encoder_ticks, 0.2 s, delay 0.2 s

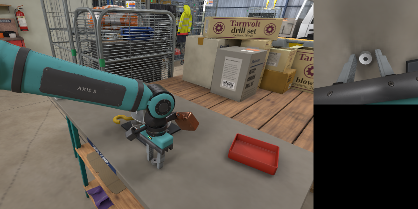R joints 19 -3 114 0 69 -18, 579 -173 14, 0 0 -100, 1 100 0, 40. Base. Camera 260 -521 454, 61 66 -43, 74 -67 2
2259,2018,3344,2049,2831,1845,40,0,0,2048

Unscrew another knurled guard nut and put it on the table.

2247,2012,3278,2050,2904,1919,40,0,0,2048
